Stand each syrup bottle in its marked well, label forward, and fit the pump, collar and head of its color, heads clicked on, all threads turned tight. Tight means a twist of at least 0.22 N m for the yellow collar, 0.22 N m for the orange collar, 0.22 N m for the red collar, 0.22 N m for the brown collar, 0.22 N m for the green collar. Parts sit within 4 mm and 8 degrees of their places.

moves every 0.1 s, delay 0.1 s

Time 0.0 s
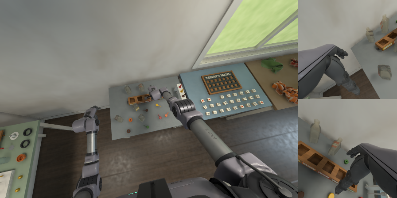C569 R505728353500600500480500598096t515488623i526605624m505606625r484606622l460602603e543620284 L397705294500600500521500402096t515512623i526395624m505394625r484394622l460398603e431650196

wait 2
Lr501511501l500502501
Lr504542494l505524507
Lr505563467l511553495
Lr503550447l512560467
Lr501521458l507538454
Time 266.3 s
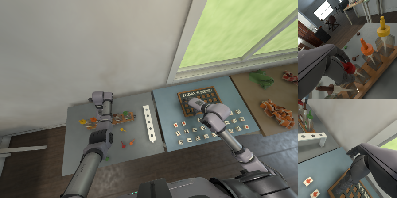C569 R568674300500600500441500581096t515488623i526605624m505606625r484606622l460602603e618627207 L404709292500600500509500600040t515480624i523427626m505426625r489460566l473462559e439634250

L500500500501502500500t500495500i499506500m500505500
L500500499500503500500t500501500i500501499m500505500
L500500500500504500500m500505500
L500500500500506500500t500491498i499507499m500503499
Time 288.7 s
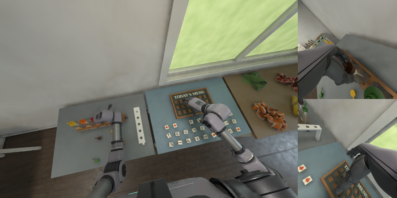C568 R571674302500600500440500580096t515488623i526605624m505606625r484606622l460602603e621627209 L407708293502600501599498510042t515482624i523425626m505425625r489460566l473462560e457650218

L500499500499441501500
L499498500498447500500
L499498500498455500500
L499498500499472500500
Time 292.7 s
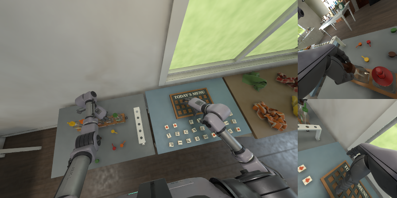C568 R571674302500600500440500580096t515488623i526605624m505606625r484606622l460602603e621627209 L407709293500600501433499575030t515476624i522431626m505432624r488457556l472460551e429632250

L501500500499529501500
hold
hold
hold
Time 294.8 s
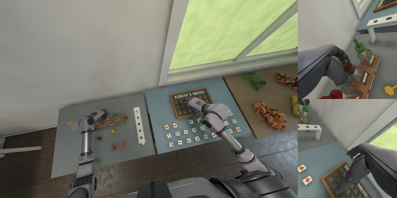C568 R571674302500600500440500580096t515488623i526605624m505606625r484606622l460602603e621627210 L407709293501600499479499402042t515482624i523424626m505425625r489460566l473463559e429650196

L501499500501441501500
L500499500501441501500
L500500500500442501500
L500500502500442502500
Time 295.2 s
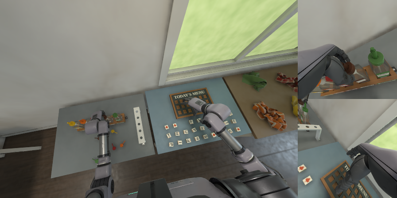C568 R571674302500600500440500580096t515488623i526605624m505606625r484606622l460602603e621627209 L407709293502600500557499418042t515482624i523424626m505425625r489460566l473463559e449653197

L500500502500441502500
L501499501499441502500
L500499501499442501500
L500499501499441501500
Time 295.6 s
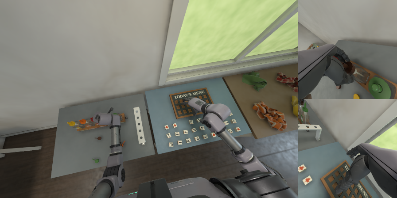C568 R571674302500600500440500580096t515488623i526605624m505606625r484606622l460602603e621627209 L407709293501600501599499486042t515482624i523424626m505425625r489460566l473463559e458651212

L500499500499442501500
L500499500499446501500
L500499500499456501500
L500499500498473501500
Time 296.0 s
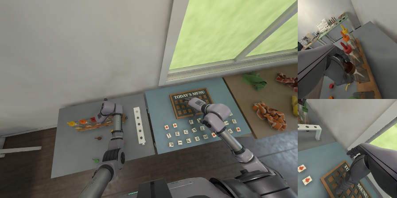C568 R571674302500600500440500580096t515488623i526605624m505606625r484606622l460602603e621627209 L407709293500600501582499557042t515482624i523424626m505425625r489460566l473463559e454646231

hold
hold
L500500499500500500500
hold
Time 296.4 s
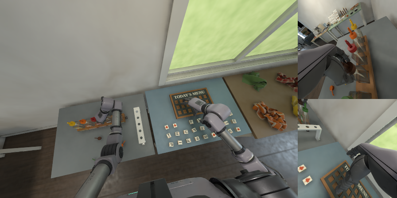C568 R571674302500600500440500580096t515488623i526605624m505606625r484606622l460602603e621627209 L407709293499600500577500564042t515482624i523424626m505425625r489460566l473463559e454645234

hold
L499500501t500499500i500502500m500501500
L498500501500502499500t500496500i499506499m500505500
Li499506499
L500500500500503500500t500496500i500505500m500505500
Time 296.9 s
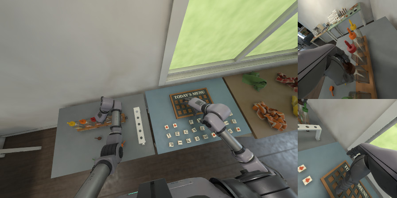C568 R571674302500600500440500580096t515488623i526605624m505606625r484606622l460602603e621627209 L407709293500600500578500563035t515479624i523429625m505429625r489460566l473463559e453645234

L500500500500504500500t500501500i500503500m500505500
L500500500500506500500i500498500m500502500
L500500500500511500500t501491499i500503499m500503499r500500499
L501500500500519500500t502480495i499508498m500506497r500500497l500500498
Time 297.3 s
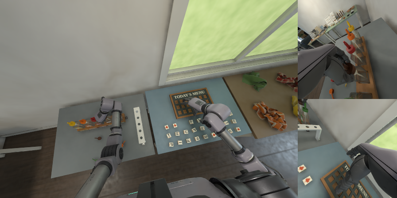C568 R571674302500600500440500580096t515488623i526605624m505606625r484606622l460602603e621627209 L407709293500600500583500555034t515479624i523430625m505431625r489460566l473463559e454646231

L501501500500536500500t501482496m500508497
L500501500500552500500i499510498m500509497r500500497l500500497
L500501499500560500500t501483496m500510497r500500497
L500501499501562500500t501481495i499512497l500500498
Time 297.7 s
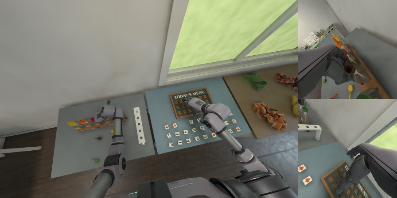C568 R571674302500600500440500580096t515488623i526605624m505606625r484606622l460602603e621627209 L407709293501600499600499495031t515476624i523430625m505432625r489460562l473463556e457651215

L500501500501563500500t501478494i499512497m500511496r500500497l500500498
L500501500501563500500t501476493i499513497m500512496l500500498
L500500500501562500500r500499497l500499498
L500500500501561499500l500499498
